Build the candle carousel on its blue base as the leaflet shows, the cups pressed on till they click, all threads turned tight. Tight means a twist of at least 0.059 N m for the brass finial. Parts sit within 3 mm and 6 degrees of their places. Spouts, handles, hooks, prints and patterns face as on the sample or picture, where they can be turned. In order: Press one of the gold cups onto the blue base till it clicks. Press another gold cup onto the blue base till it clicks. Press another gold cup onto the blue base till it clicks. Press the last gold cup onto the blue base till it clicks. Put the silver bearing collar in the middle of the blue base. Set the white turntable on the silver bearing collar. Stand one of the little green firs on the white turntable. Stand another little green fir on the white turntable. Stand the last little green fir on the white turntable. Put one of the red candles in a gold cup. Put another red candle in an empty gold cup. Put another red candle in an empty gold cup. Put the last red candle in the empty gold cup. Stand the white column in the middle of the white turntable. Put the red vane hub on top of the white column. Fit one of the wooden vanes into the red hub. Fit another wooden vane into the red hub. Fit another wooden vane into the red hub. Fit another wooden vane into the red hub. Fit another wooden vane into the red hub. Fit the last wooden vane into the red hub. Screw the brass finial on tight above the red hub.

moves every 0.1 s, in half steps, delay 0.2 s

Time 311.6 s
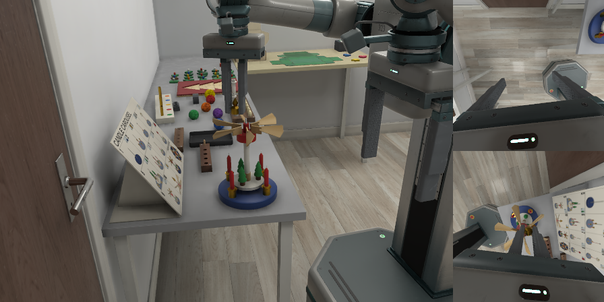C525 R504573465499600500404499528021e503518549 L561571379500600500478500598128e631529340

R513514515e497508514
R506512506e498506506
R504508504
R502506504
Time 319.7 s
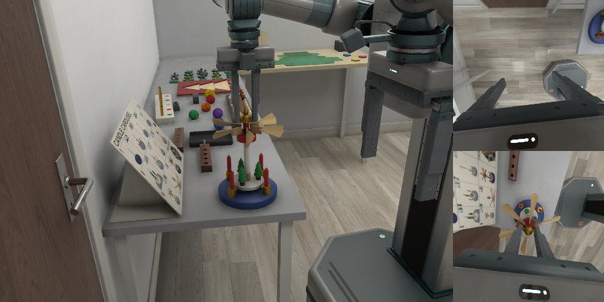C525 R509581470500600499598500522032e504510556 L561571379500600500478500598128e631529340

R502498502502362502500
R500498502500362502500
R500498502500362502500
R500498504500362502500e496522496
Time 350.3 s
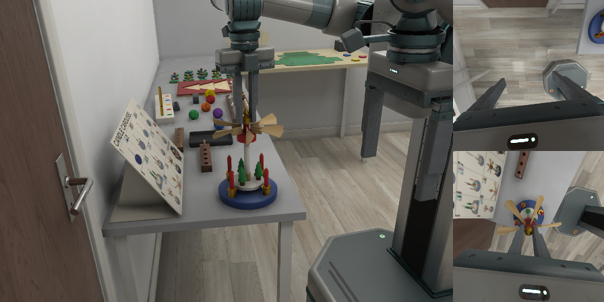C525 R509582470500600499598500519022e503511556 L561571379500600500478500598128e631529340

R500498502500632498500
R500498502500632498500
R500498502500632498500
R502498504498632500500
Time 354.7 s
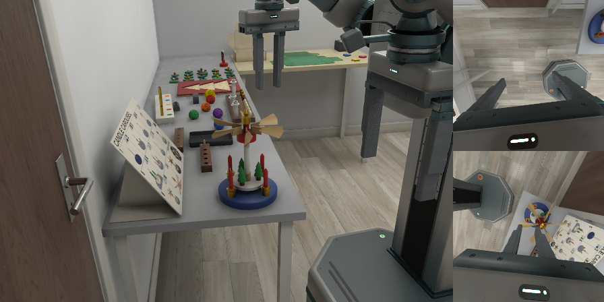C525 R524561474499600499406499466034e520476557 L561571379500600500478500598128e631529340

Re514482497
hold
hold
hold
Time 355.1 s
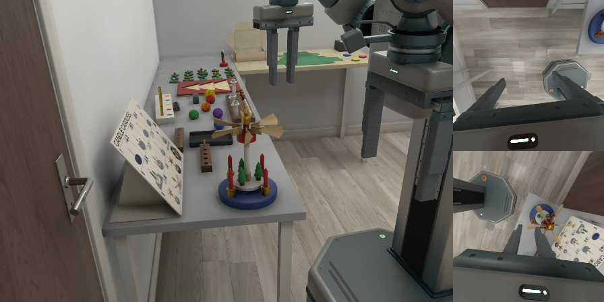C525 R531560475499600500406499466034e527467557 L561571379500600500478500598128e631529340

hold
hold
hold
hold
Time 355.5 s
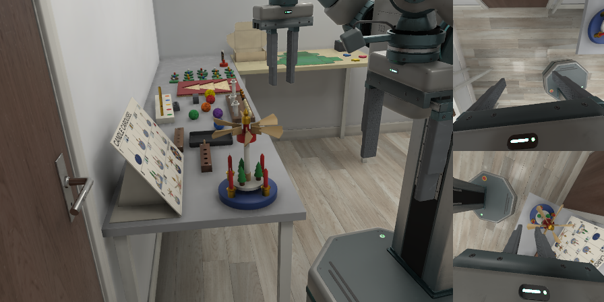C525 R531560475500600499406499466034e527467557 L561571379500600500478500598128e631529340

hold
hold
hold
hold
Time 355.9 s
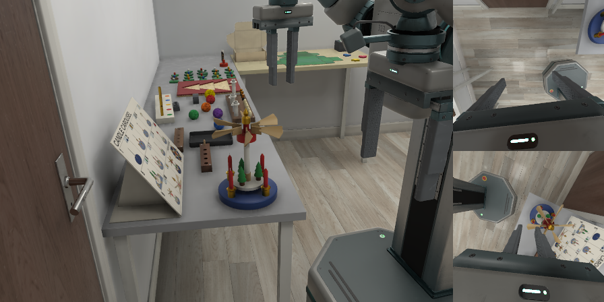C525 R531560475500600499406500466034e527467557 L560571379500600500478500598128e631529340

done
